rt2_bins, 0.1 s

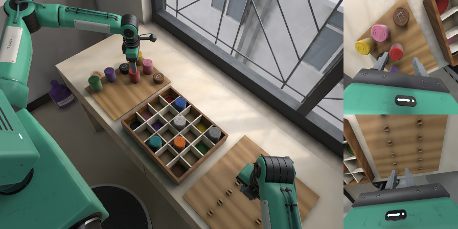R 502 -381 189, 0 0 -100, 1 -100 0, 25. L 610 334 140, 1 0 -100, -71 -70 0, 70. Base. Camera 191 -337 935, 38 38 -85, 73 -68 2

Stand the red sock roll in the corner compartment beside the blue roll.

0 128 128 128 128 128 128 198 128 133 123 128 128 128 85 128 128 128
